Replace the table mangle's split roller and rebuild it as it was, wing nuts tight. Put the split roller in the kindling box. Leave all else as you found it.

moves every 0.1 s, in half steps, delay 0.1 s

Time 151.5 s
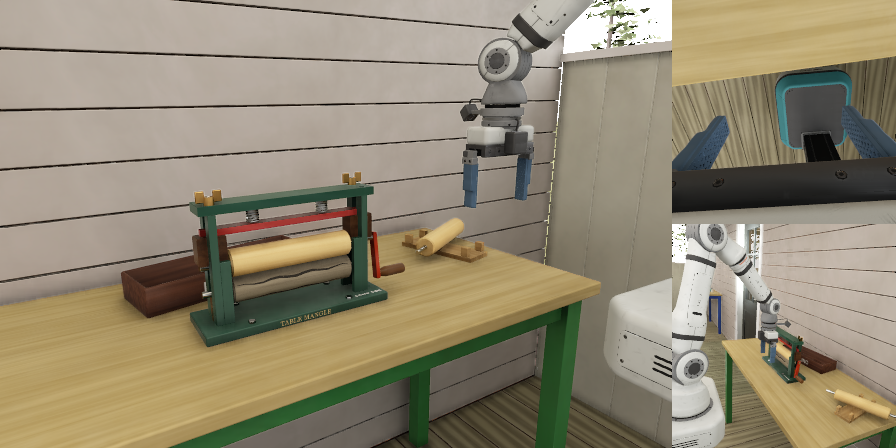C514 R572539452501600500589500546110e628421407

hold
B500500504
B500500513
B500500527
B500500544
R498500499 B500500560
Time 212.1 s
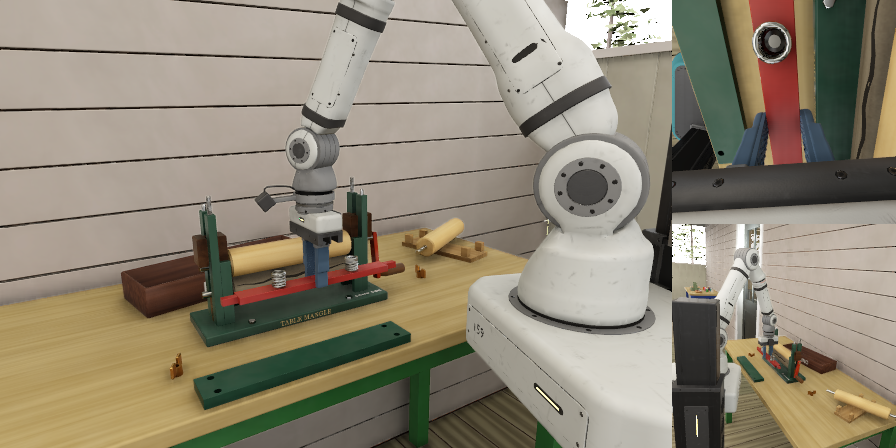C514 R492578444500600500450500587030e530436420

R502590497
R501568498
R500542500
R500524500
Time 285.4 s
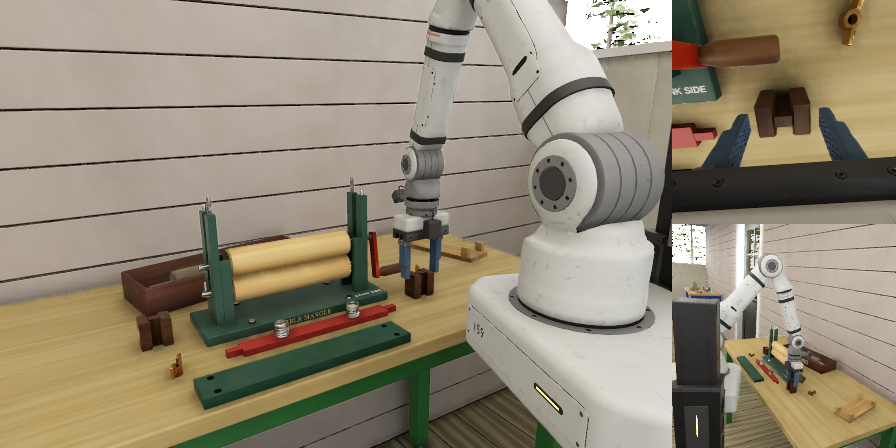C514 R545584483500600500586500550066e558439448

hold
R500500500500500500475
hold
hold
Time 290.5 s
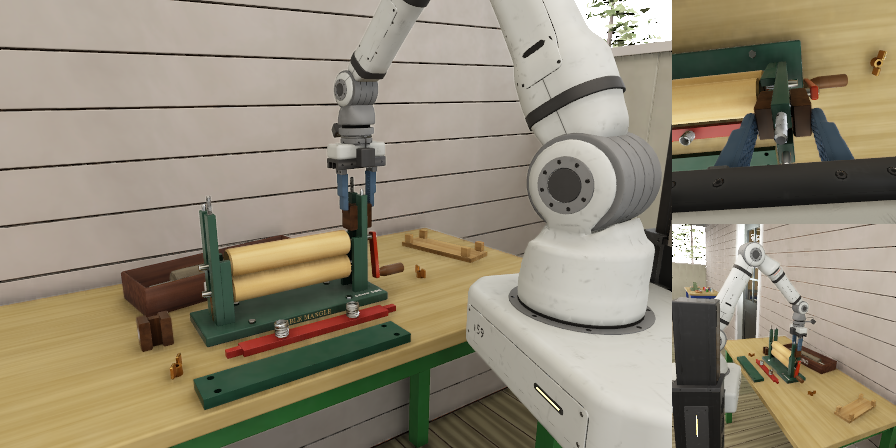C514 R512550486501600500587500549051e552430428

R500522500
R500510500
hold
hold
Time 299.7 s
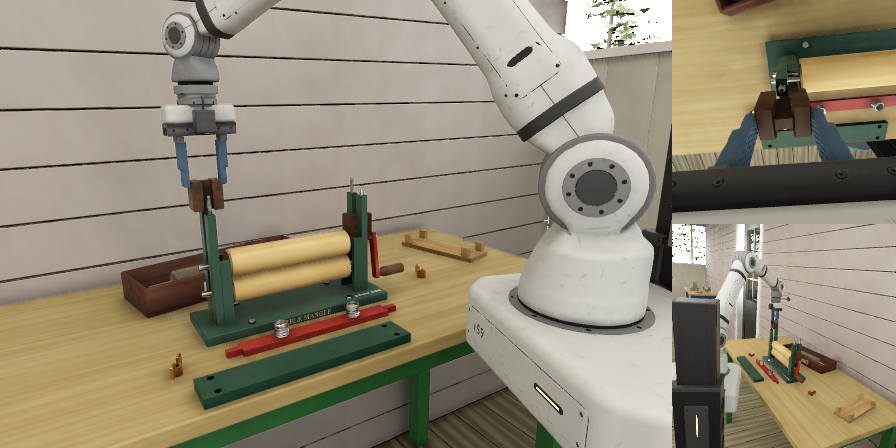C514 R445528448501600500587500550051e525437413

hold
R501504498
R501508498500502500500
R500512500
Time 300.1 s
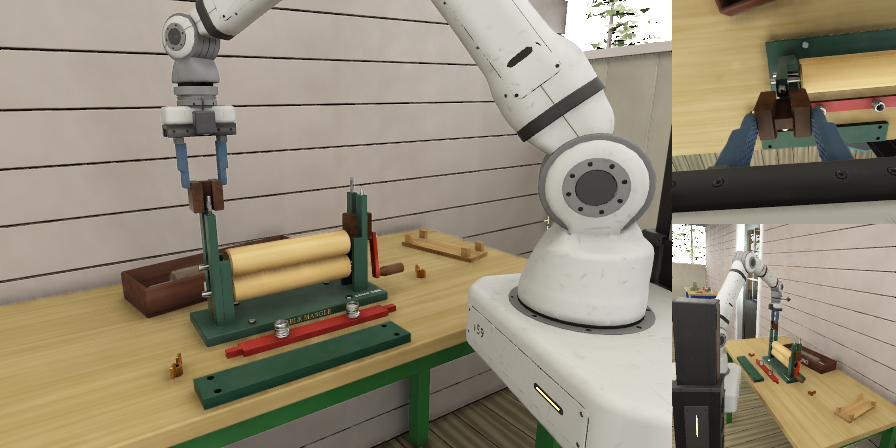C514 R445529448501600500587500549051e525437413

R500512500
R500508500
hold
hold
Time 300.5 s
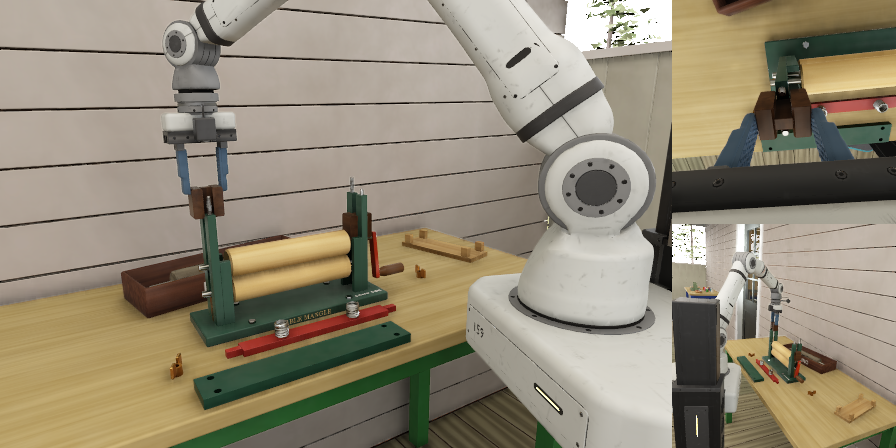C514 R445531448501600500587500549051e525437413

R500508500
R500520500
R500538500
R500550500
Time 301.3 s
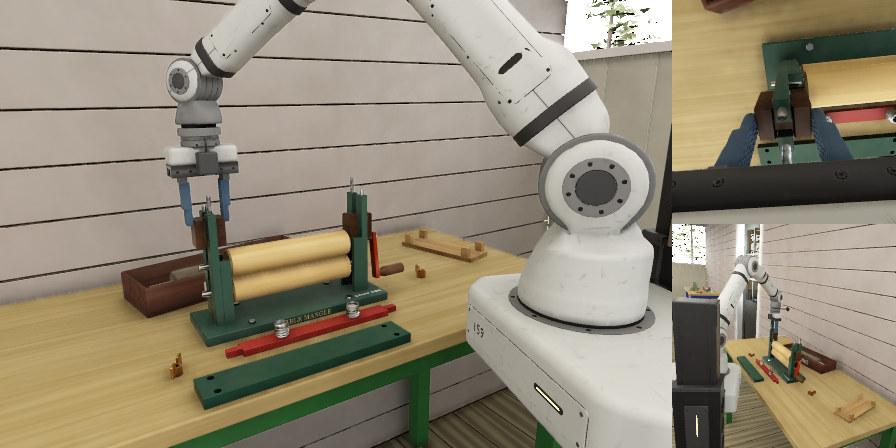C514 R445546448501600500587500549051e520441415

R500536500
R500522500
R500510500
hold
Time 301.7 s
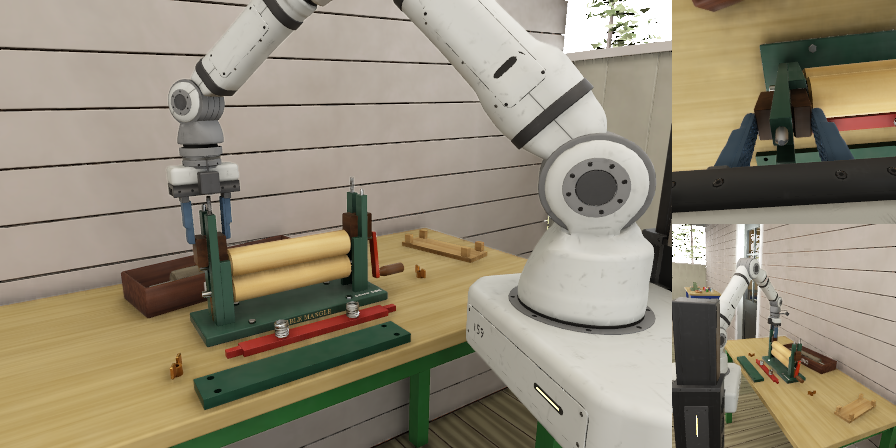C514 R445552448501600500587500549051e517444416

hold
R500504500500500500516
hold
hold
hold
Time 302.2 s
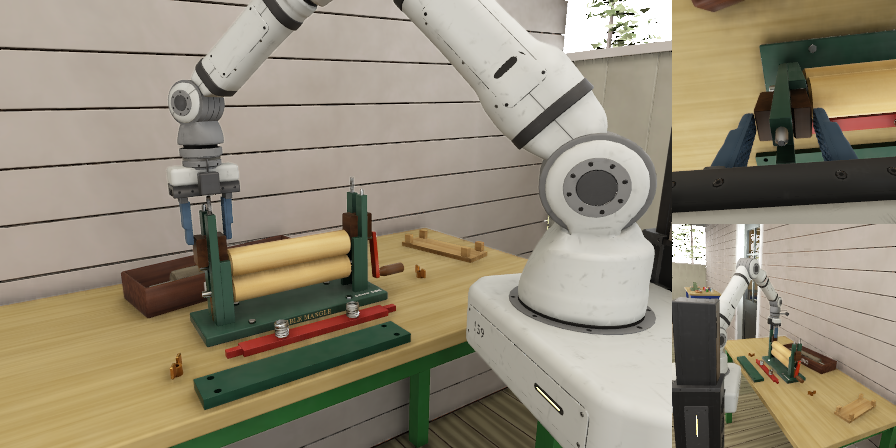C514 R445553448501600500587499549064e517444416

hold
hold
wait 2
R502484501
R502468501500498500500
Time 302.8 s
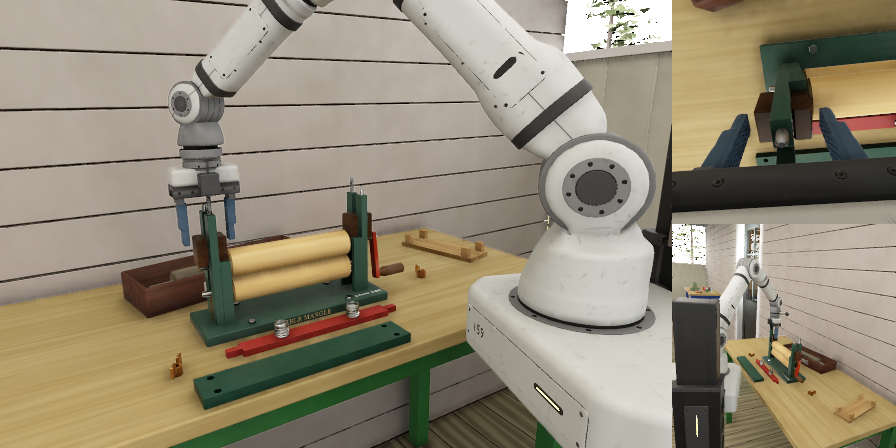C514 R445553448501600500587500549067e518443416

R502446501500488500500
R503430499500476500500
R508422498500466500500
R517422497500462500500
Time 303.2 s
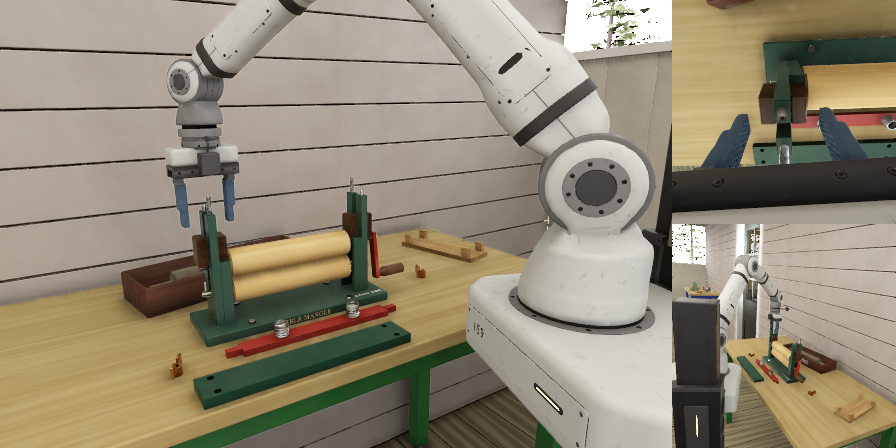C514 R446542448500600500583500556067e521440415

R528430498500462500500
R544442496500462500500
R562474494500462500500
R569506494500462500479
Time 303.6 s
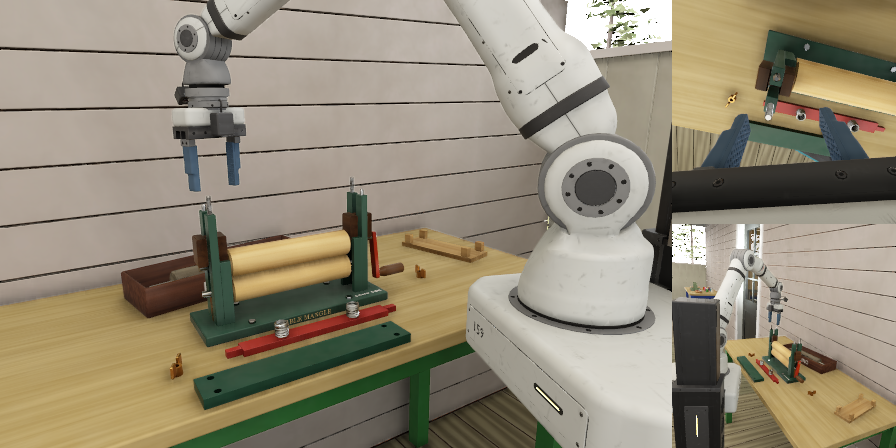C514 R452528447500600500563500577067e530433411

R568532493501462498500
R562546494501464498500
R557554495500464500500
R554560496500462500500
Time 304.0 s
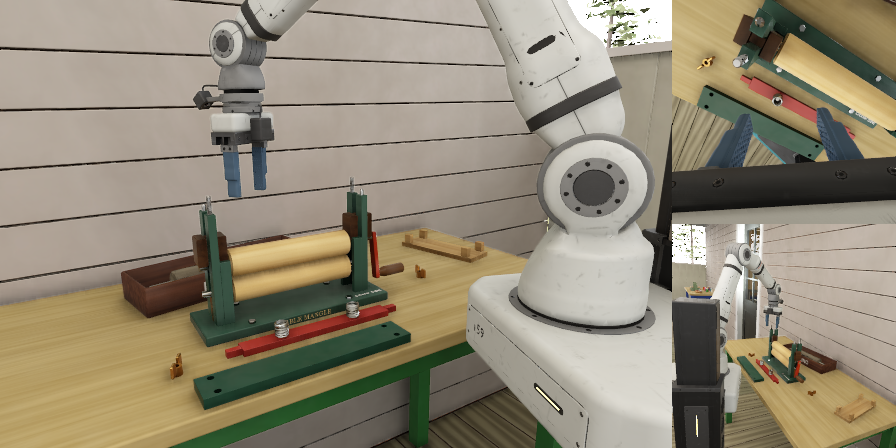C514 R466533446500600500539499592058e539428409

R549562495500462500500
R547564496501462498500
R544566496501462498500
R542568495500462500500
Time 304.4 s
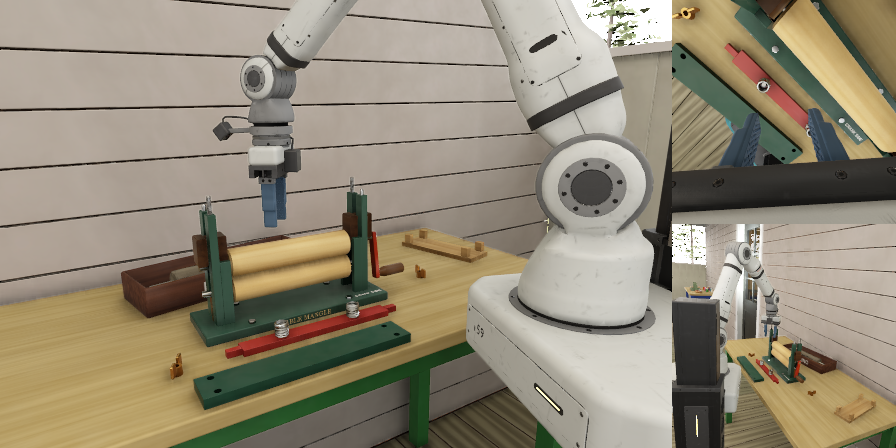C514 R477546445500600500512500599046e540428410

R541568497500462500500
R538568497500464500500
R536570498500464500500
R531572497500462500500
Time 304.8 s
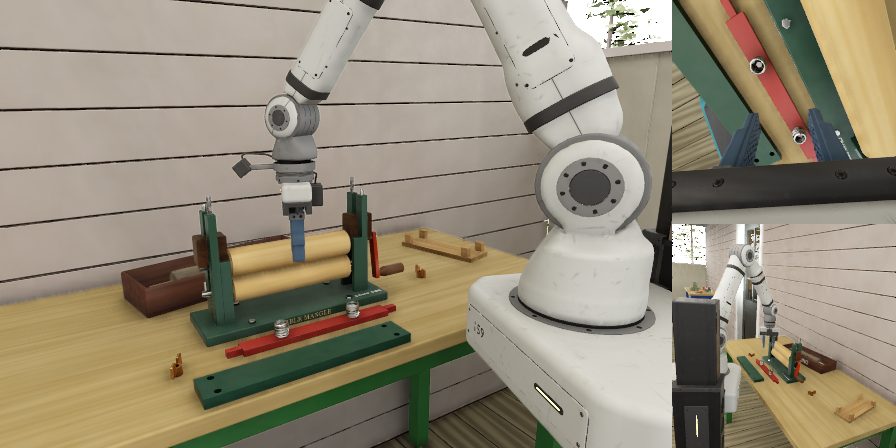C514 R486561444500600500484500599046e537430413

R527574496500462500500
R523572499500464500500
R516556499501472498500
R507536500502482501500
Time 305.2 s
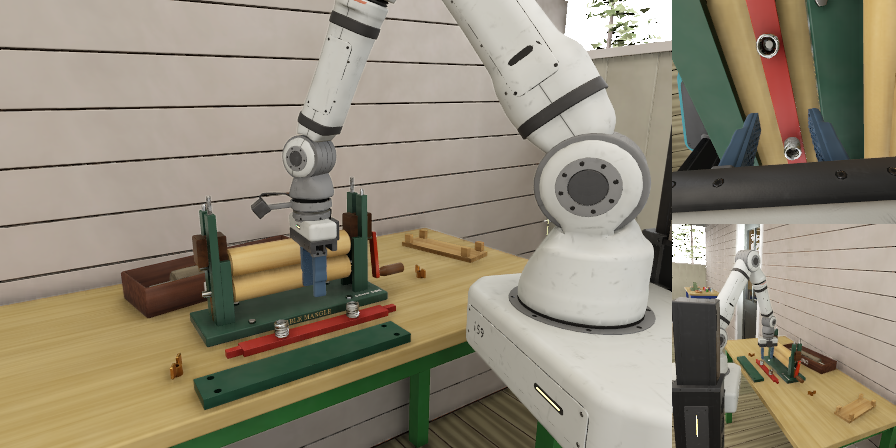C514 R492576443500600500457500590046e530436419

R503518499502490501500
hold
hold
hold
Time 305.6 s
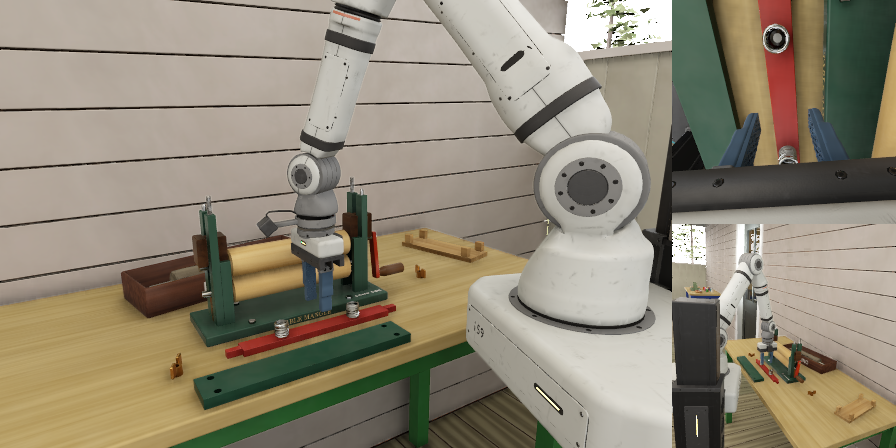C514 R493582443500600501449499586046e527438421

R500512500
R502526501
R501542503
R499550502
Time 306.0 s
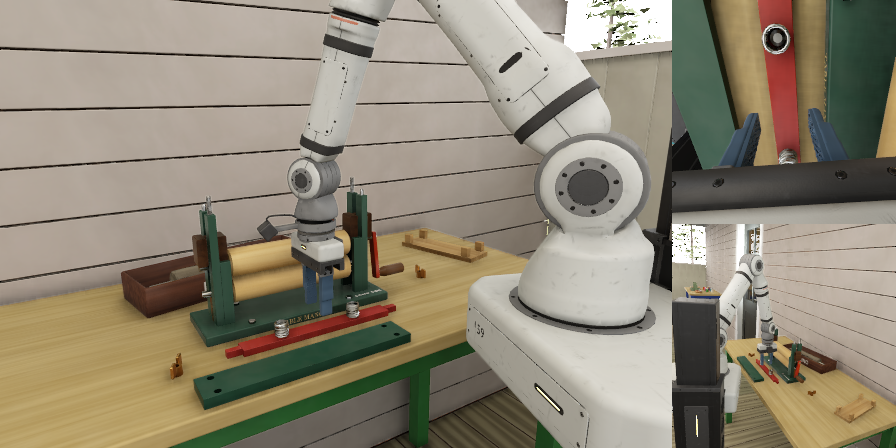C514 R493585443500600501450499586046e524442424

R500546500
R501532498
R500516500
R500504500
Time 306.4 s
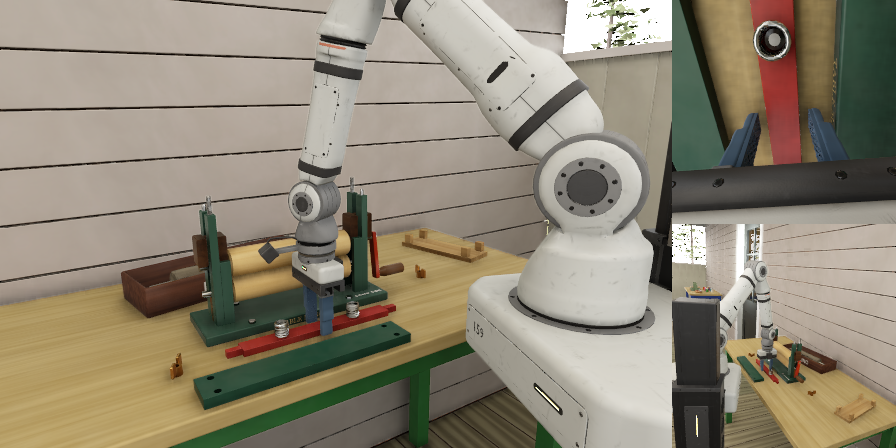C514 R493593443500600501450500586046e519446426

hold
R500500500500500500474
R500500500
hold
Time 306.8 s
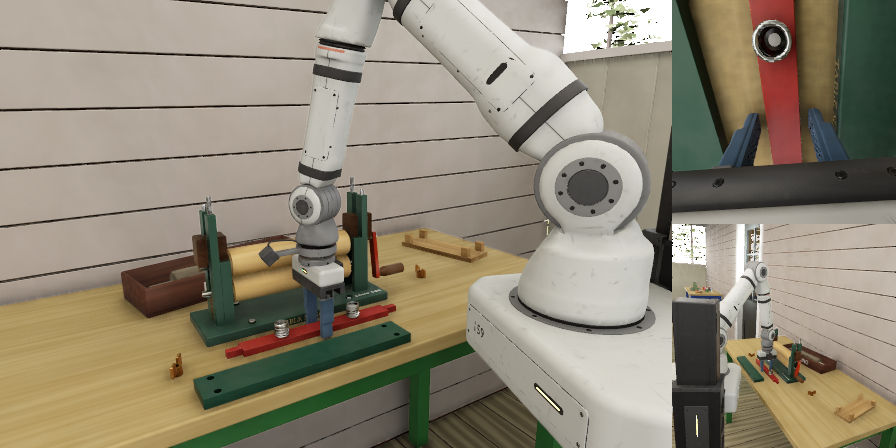C514 R493594443500600501450499586046e519447427

hold
hold
hold
hold
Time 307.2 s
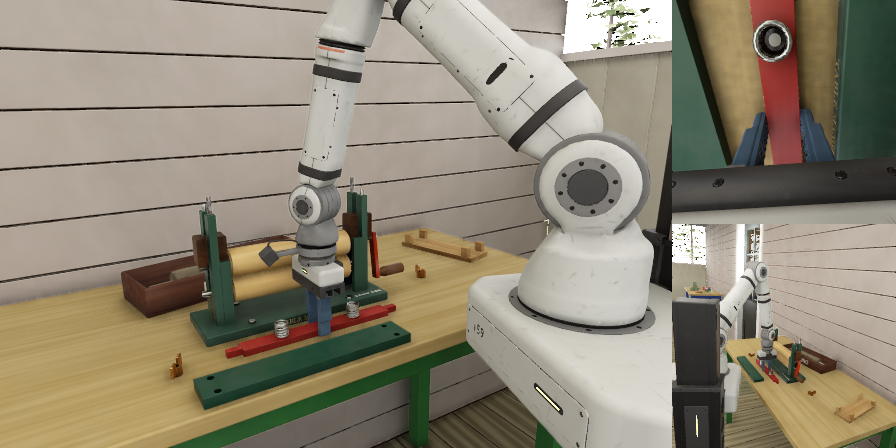C514 R493594443500600501449499586030e519447427

hold
R500484500
R500464500
R501432503
R501406503
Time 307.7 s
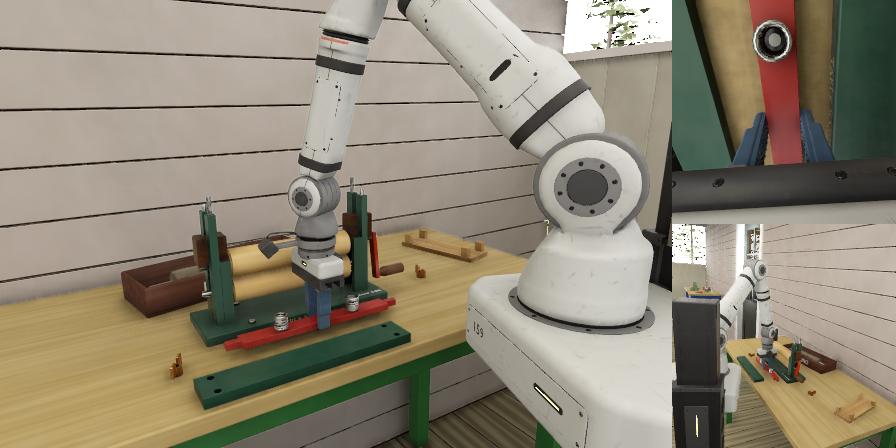C514 R493587444500600501450499586030e524442424

R498390506
R494388508
R491386513
R490386518
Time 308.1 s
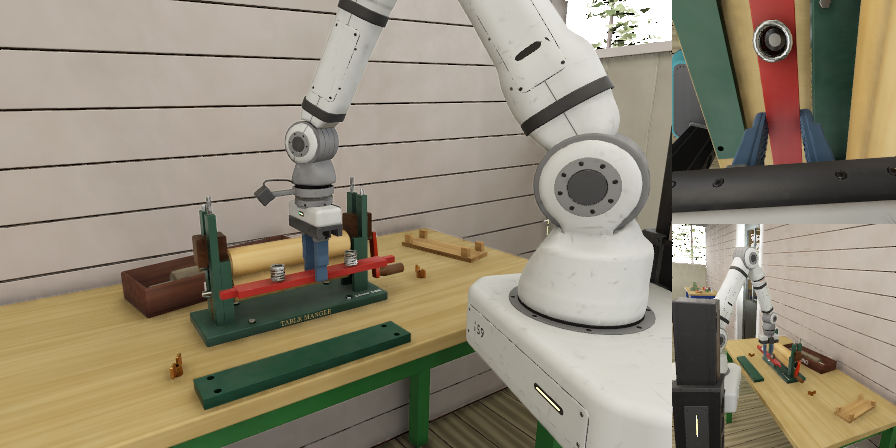C514 R492566445500600501450499586030e535432417

R487388523
R484390528
R480392532
R477396537
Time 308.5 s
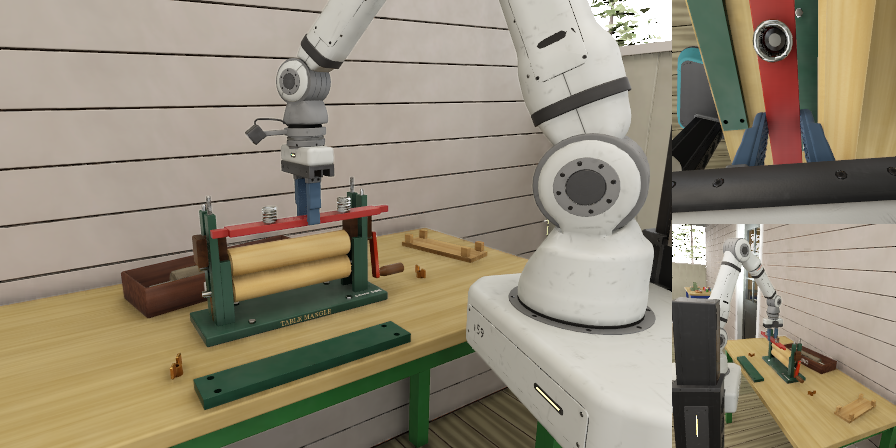C514 R489542450500600501450499586030e548425410

R473402547
R468414553
R467454555
R468498551
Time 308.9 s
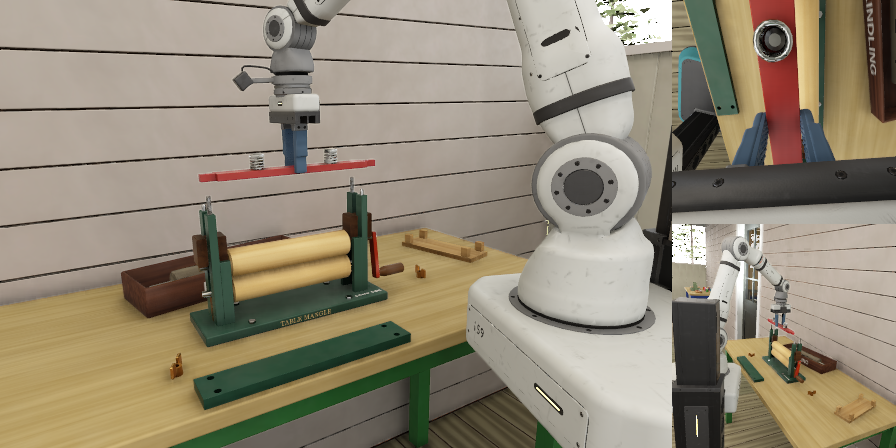C514 R482522462500600501450500586030e550425411

R477546537
R488576521
R498570506
R500546500
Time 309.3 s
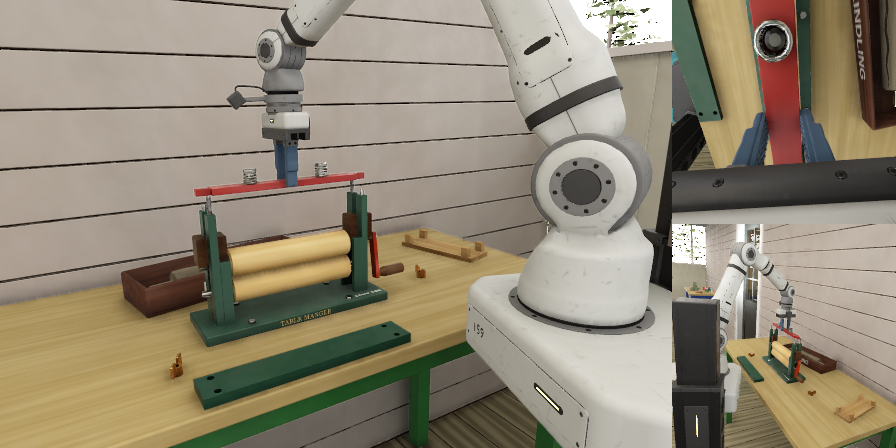C514 R479535467501600501450500586030e542429417

R500520500
R500506500
hold
hold
R501504498
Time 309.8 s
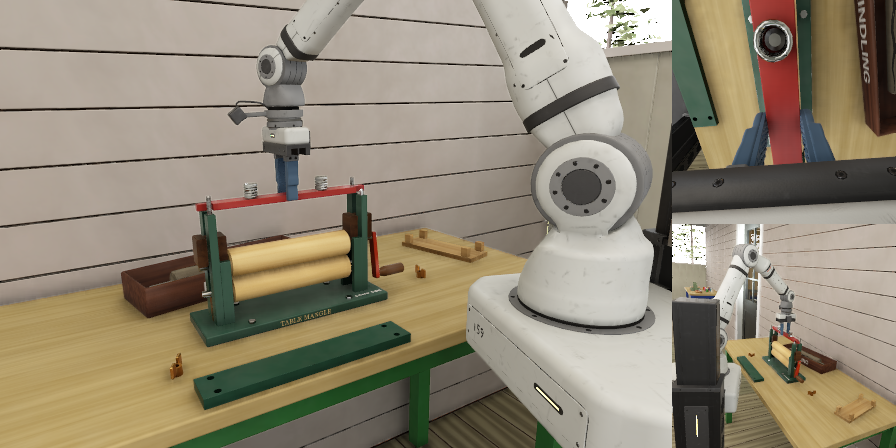C514 R479538467500600501450499586030e541430418

R503508499
R503510499
R500510500
R500506500
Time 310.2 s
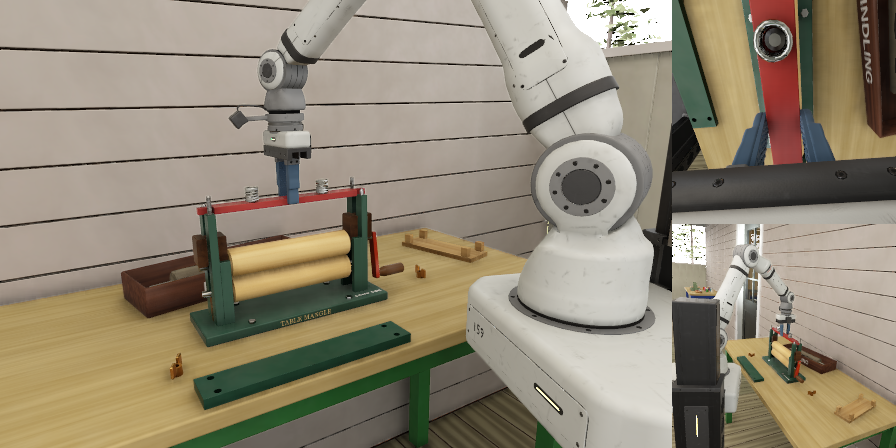C514 R479540467500600501450500586030e541430418

hold
hold
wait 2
R500510500
R500520500
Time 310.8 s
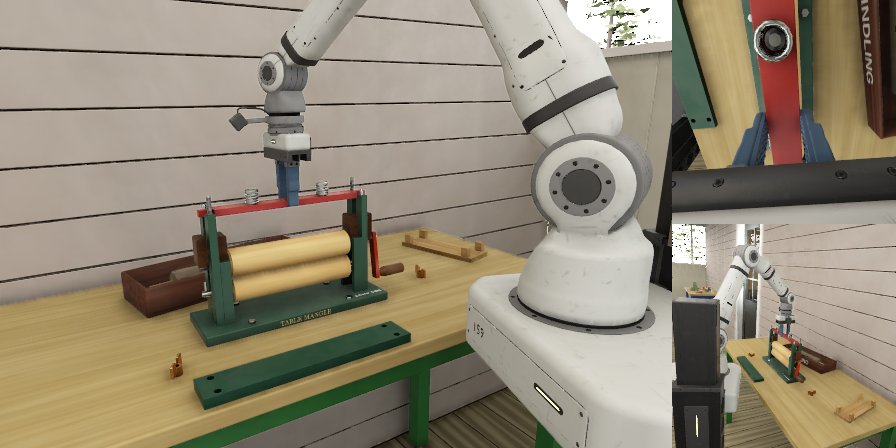C514 R479541467500600501450499586030e541430419

R500530500
R500534500
R501530498
R500522500
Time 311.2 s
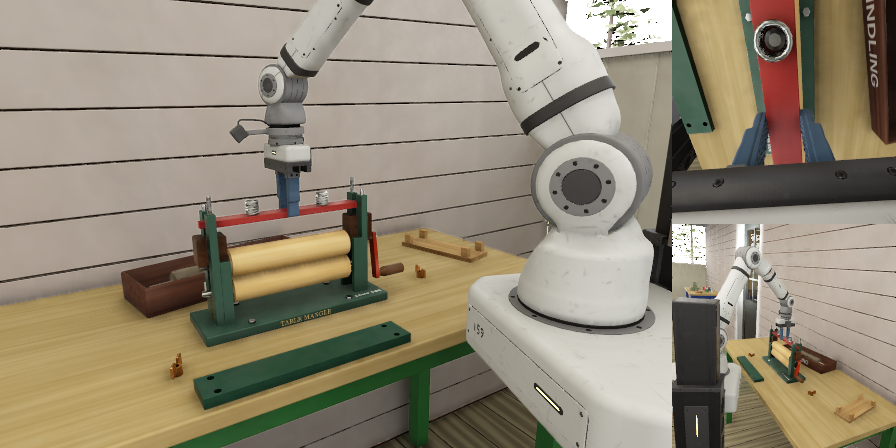C514 R479547467500600501450500586030e538432421

R500510500
hold
hold
R500504500498500499516
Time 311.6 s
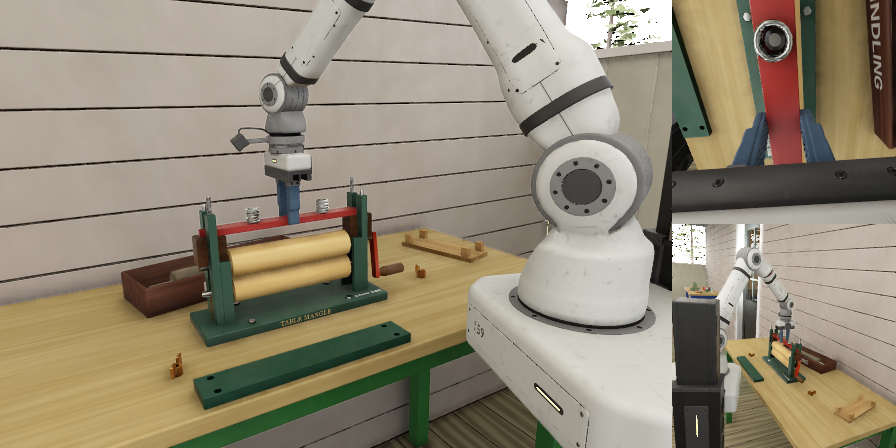C514 R479549467500600501450499586030e537433422

hold
hold
hold
hold
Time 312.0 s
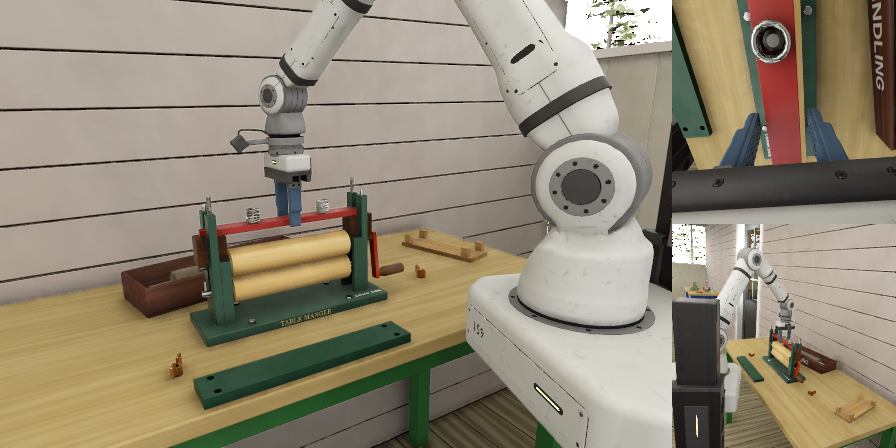C514 R479550467501600500450500586046e537433422

hold
hold
hold
R500486500
R502470497
